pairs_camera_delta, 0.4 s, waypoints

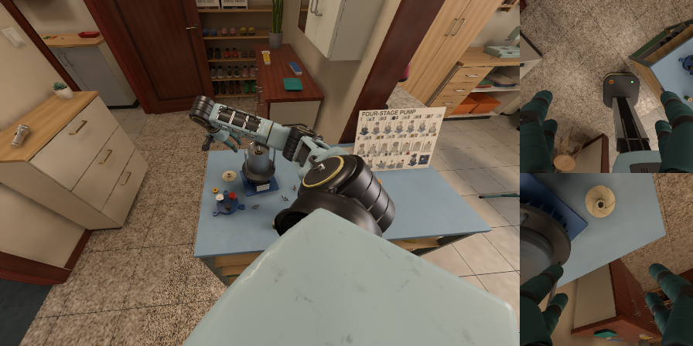R -140 -130 735, 12 23 97, -89 -40 21, 92, tips 18 -54 131, 19 54 131, -19 54 131, -19 -54 131. L -424 101 93, 0 64 76, 55 -64 54, 112, tips 19 66 131, 19 -66 131, -19 -66 131, -19 66 131. Base. Head -57 50. Camera 697, 0 -64 -77

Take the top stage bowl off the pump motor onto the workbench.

R: position x=+86 y=-31 z=-72 rotation rx=-14.4 ry=+8.5 rz=+31.9 grip=+1 thumb thumb_x=+0 thumb_y=+0 thumb_z=+0 index index_x=+0 index_y=+0 index_z=+0 middle middle_x=+0 middle_y=+0 middle_z=+0 ring ring_x=+0 ring_y=+0 ring_z=+0 | L: position x=+0 y=+0 z=+0 | base forward=+0 left=+0 turn_left=+0.0
